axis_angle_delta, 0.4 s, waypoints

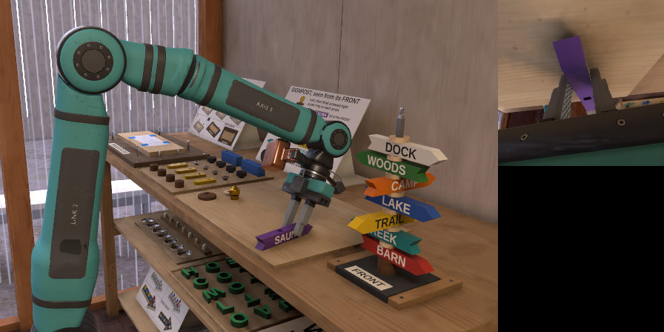R 527 -186 850, -50 -3 -87, 6 -100 0, 25. Camera -241 -982 1288, 61 75 -26, 78 -62 1

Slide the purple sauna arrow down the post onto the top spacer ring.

position: -0.1 -0.1 1.3; rotation: 0.22 -0.98 0.01 0.2; gripper: 0.0
